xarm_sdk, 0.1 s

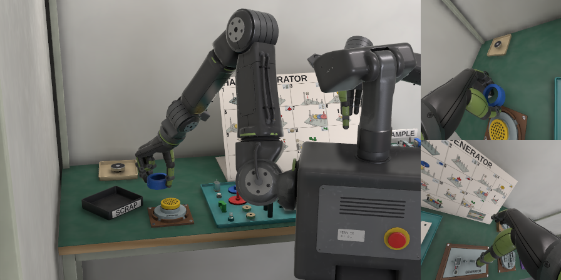R 477 46 996, 0 0 -100, 100 0 0, 96, tips 15 -12 123, 21 106 124, 4 106 125, -13 107 122, -28 104 102. L 325 515 854, -1 -1 -100, -46 -89 1, 51, tips 15 -13 124, 24 -79 126, 6 -79 125, -10 -43 56, -22 -42 51. Base. Camera -1287 89 1571, 92 16 -34, 17 -98 -1
right.set_servo_cartesian([477.5, 46.3, 996.1, -179.9, 0.1, 90.0])
right.set_gripper_position(850)
right.move_thumb(14.9, -12.0, 123.1)
right.move_index(21.1, 105.6, 124.2)
right.move_middle(3.9, 106.3, 125.3)
right.move_ring(-12.5, 106.7, 121.6)
right.move_little(-28.1, 104.4, 102.2)
left.set_servo_cartesian([325.4, 515.0, 853.9, 179.5, 0.1, -27.4])
left.set_gripper_position(454)
left.move_thumb(15.4, -12.5, 124.4)
left.move_index(24.0, -79.1, 125.5)
left.move_middle(6.0, -78.7, 125.2)
left.move_ring(-10.4, -43.1, 55.6)
left.move_little(-22.0, -41.7, 51.0)
base.move(0.0, 0.0, 0.0)

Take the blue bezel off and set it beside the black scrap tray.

right.set_servo_cartesian([477.8, 46.4, 995.7, -179.9, 0.1, 90.0])
left.set_servo_cartesian([360.8, 540.3, 851.6, 180.0, 0.0, -49.6])
left.set_gripper_position(324)
left.move_thumb(15.3, -30.5, 121.5)
left.move_index(22.8, -69.1, 124.3)
left.move_middle(6.5, -69.5, 123.9)
left.move_ring(-10.7, -42.6, 56.1)
left.move_little(-21.4, -41.3, 51.4)
